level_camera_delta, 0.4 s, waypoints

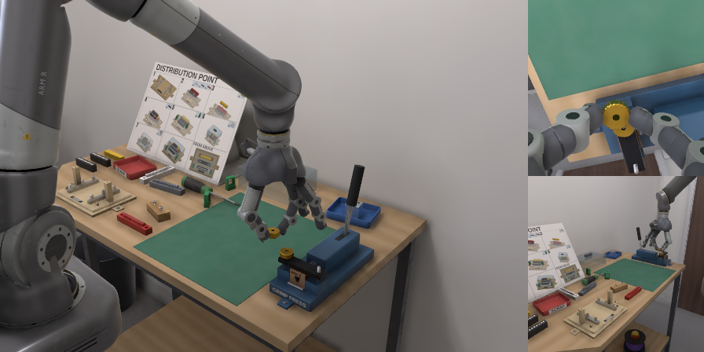R 19 518 878, 0 100 0, 84 0 54, 21, tips 0 -23 175, 30 97 176, 0 21 177, -30 95 176. Camera 637, 0 42 91, 100 0 0

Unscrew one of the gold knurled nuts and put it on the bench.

R451539542500476501485t500509497i500500500m500484495r500500500
